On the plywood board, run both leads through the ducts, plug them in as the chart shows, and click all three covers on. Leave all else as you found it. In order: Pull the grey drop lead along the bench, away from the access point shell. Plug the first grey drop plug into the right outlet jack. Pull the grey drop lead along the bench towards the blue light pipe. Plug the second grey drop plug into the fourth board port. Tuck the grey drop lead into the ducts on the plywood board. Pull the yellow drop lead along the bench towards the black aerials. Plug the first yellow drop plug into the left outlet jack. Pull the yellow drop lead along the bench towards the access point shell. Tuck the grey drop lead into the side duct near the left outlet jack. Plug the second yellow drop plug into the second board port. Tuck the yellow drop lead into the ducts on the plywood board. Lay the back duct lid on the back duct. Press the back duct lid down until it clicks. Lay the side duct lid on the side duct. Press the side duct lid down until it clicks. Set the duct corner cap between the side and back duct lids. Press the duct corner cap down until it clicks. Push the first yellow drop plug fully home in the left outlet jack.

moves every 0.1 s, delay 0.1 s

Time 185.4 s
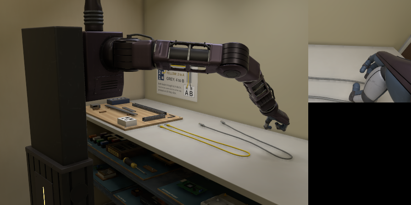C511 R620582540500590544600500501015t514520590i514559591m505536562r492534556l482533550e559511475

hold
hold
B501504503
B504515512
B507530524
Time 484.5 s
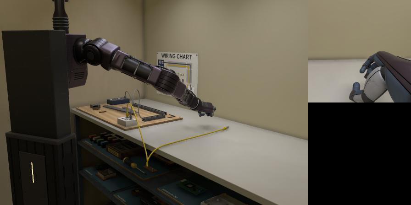C511 R571591637520579558597477498014t514521591i514558591m505537562r492533556l482533550e514537555

R510502486498518507500
R510501486498518507500
R509502485498518507500
R509502486497518507500
R510502486497518507500
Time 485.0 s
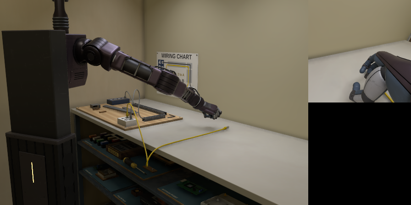C511 R577593628526584547594489466014t514521591i514558591m505537562r492533556l482533550e514538558

R510501486498518507500
R510502486498518507500
R510501485497518507500
R509501487497517507500
R505501492498510504500
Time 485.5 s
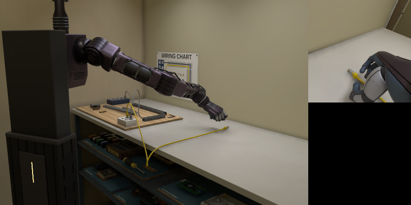C511 R583594621528589535580498440014t514521591i514558591m505537562r492533556l482533550e513540565

R501500497
hold
hold
hold
hold
R511509499500505500500
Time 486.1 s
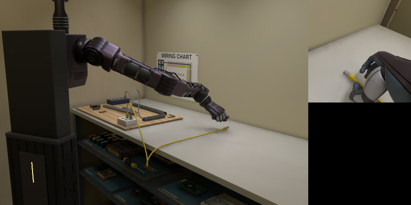C511 R584595619528591531575500434014t514521591i514558591m505537562r492533556l482533550e513541568

R521518498499510501500
R517522500499508501500
R508519500499504500500
R504513497
R502507496
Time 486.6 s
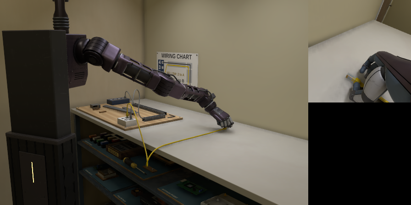C511 R591602619529592528568501427014t514521591i514558591m505537562r492534556l482533550e511543583

R502502496
R502499495
R502498495
R502497496
R501497497
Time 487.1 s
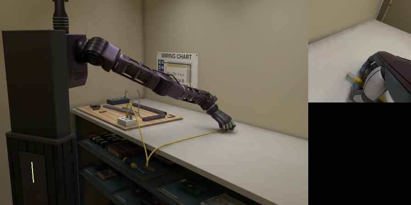C511 R593605616530591527567500426014t514521591i514558591m505537562r492533556l482533550e510543586

hold
hold
hold
hold
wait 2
R498498499
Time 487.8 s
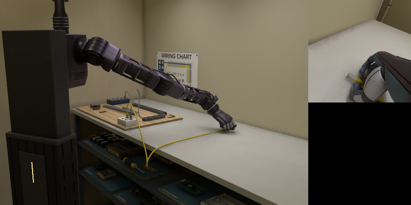C511 R594605616530591527567500426014t514521591i514558591m505537562r492533556l482533550e510543586

hold
hold
hold
R495502501
R493504502500499500500
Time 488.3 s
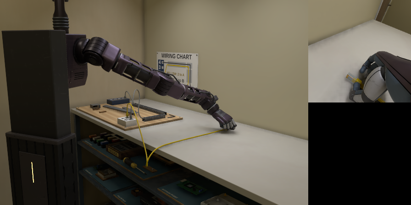C511 R594604616530591527567500426014t514521591i514558591m505537562r492533556l482533550e510543585

R494503501
hold
R498499500
hold
hold
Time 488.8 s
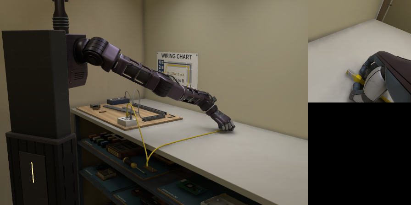C511 R592606616530591528568500427014t514521591i514558591m505537562r492533556l482533550e510544584

hold
R498500500
R499501500
R499502500
R499502500
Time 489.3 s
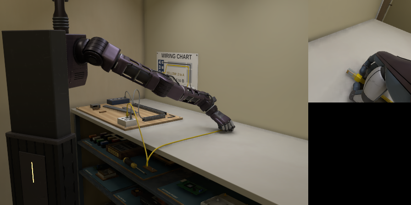C511 R592606616530591528568500427014t514521591i514558591m505537562r492533556l482533550e510544584

R499499500
hold
R499499499
hold
hold
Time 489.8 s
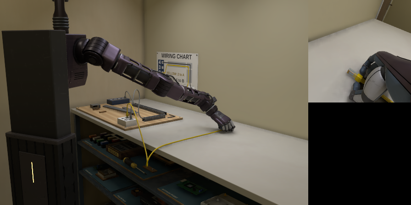C511 R592606617529591528568500427014t514521590i514558591m505537562r492533556l482533550e510544585

hold
Rt500505500i500495500
hold
hold
Ri501495500
hold
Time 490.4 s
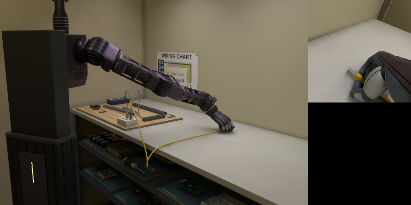C511 R592606616530591528568500427007t515525590i515553591m505536562r492533556l482533550e510544585

Rt500502500i501495500
Rt499497500i500495500
Rt500497500i500497500
Rt500501499i500499499r500500499
R499500500t501505498i501497497m500500498r500500498l501500498
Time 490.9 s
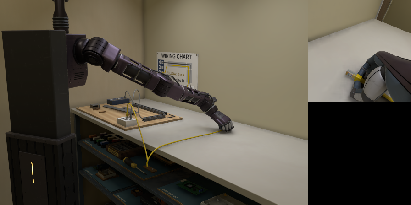C511 R592606616530591528568500427005t514524590i515547592m505536562r492533556l482533550e510544585

Rt501508497i501495496m500500497r500500497
R498500500i501495498
R498500499t500503500i500498500m500500497r500500498l501500498
R499500499t499501501i500499501r500500498
Rt499501500i500499500m500500497r500500498l500500498
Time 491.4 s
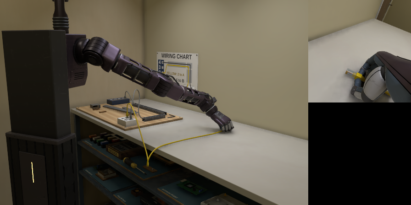C511 R592607616530591528568500427001t515528589i516546590m505537559r492533553l483533548e510544585

Rt499502499i500498499r500500498l500500498
R498501500t500503499i501497498m500500498
Rt500504499i501496498m500500498r500501498l500501498
Rt500504499m500500498
Rt500505499i501495498r500501498
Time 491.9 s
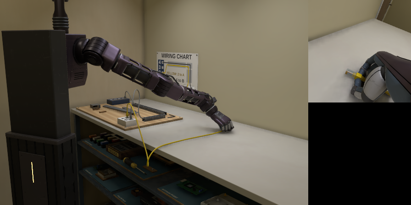C511 R592607616530591528568500427001t515528589i516546590m505537556r492533550l482533545e509544585

Rm500501498l500501499
R499499500500499500500t500506498i501494497l500501499
R498496501500497500500r500501499
R497491503501495499500
R496487506502492498500t500505498i500495498l500500499
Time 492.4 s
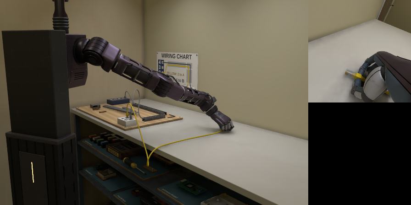C511 R592606617529591529570500429001t515528590i517546591m505538553r492535548l482535543e510544584

R495486506502492497500t499503499i499497499r499501499
R496491504502495498500m500500501r499500501l500500501
Rm500500502
Rr500500502
Rm500500502l501499501
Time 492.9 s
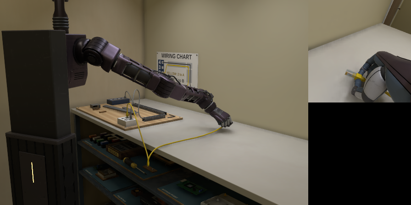C511 R591602619529590534576500435001t514528590i516546591m505537554r491535549l482535544e511544575

hold
hold
B503505500
B509516500
B516529500
B523540500
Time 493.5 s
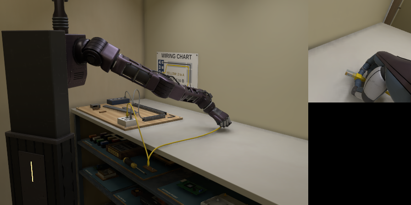C511 R590602621528590534576501435001t514528590i516546591m505537556r491535549l482534545e509544578

B527546500
B528549500
B525545499
B521537499
B514525500
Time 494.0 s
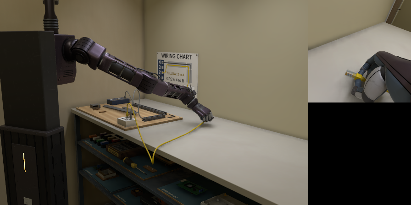C511 R571602646529590533576500435001t514528590i516546591m505537556r491535549l482534545e493544600

B506511500
hold
hold
hold
hold
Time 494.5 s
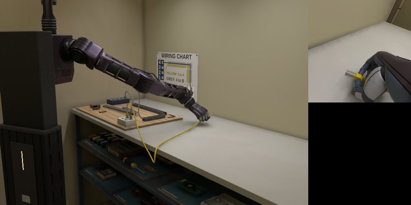C511 R569602648529590534576500435001t514528590i516546591m505537556r491535549l482534545e489544606

hold
hold
hold
hold
hold
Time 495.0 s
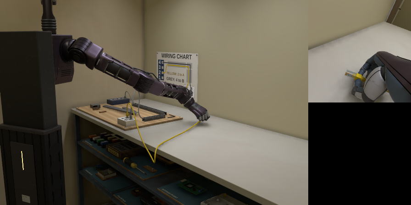C511 R568602649529590534576500435001t514528590i516546591m505537556r491535549l482534545e489544606

hold
R495497507499493500500
R492496514499485501500
R491495517499482501500
R491495518498482501500
R489497518498482501500
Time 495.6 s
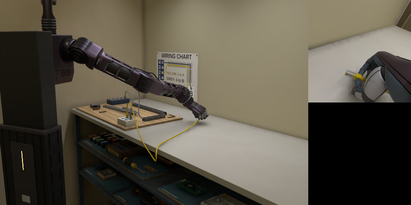C511 R566601654522590537586500449001t514528590i516546591m505537556r491535549l482534545e489543603

R487499520499482501500t501503499
R486502520500482500500
R485504520500482500500
R484505519500483500500
R485505518500485500500
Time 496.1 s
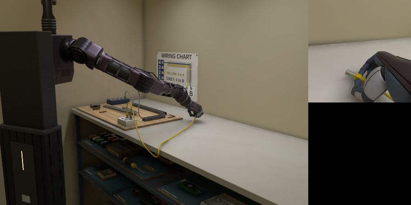C511 R559601664509591540598500479001t515528590i516546591m505537556r491535549l482534545e489543602

R490503511500491500500
hold
hold
R499499500
hold
hold
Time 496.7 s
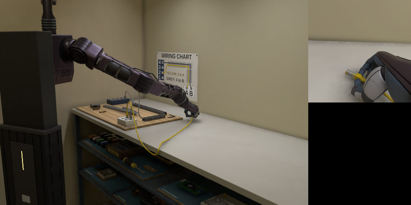C511 R555603669503591540600500493001t515528590i516546591m505537556r491535549l482534545e489544602

hold
R499500501
hold
hold
hold
R495490508
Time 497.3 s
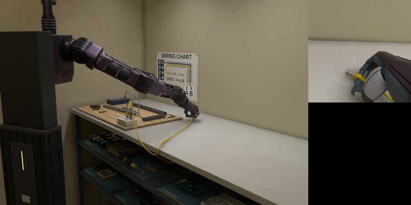C511 R555603670503591540600500493001t515528590i516546591m505537556r491535549l482534545e489544603

R490482516
R488479520500501500500
R488480520
R488482520500501500500
R487485520500501500500
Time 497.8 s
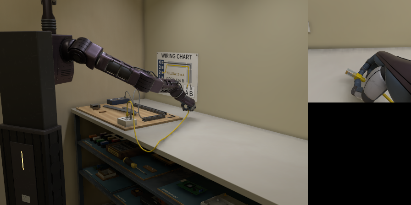C511 R551594678503591540600500492001t515528590i516546591m505537556r491535549l482534545e489543605

R487487520e500497512
R488489519500501500500
R488489519
R488490518
R492493511
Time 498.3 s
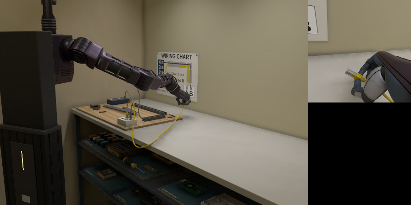C511 R545588689504591540600500490001t515528590i516546591m505537556r491535549l482534545e489542611

R496497504
hold
hold
hold
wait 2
R499499499
